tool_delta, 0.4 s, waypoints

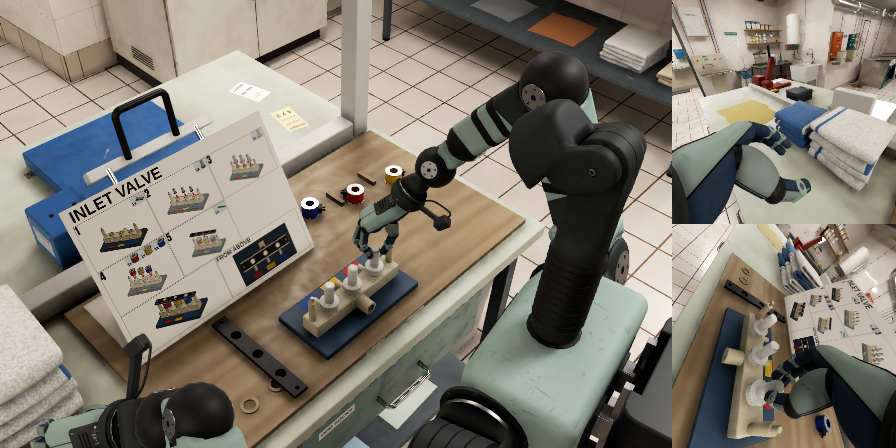R 76 941 944, 0 100 1, -99 0 -13, 14, tips 13 26 104, 21 52 106, 5 53 106, -8 36 47. L -322 792 493, -32 71 62, 89 0 45, 44, tips 13 -11 104, 19 -67 105, 5 -68 105, -8 -33 56. Camera 1060, 0 68 73, 100 0 0

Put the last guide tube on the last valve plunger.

R498500501500500407511t500495500i500507499m500506499r500499504 L501500501500500501501t500500500i500500500m500500500r500500500
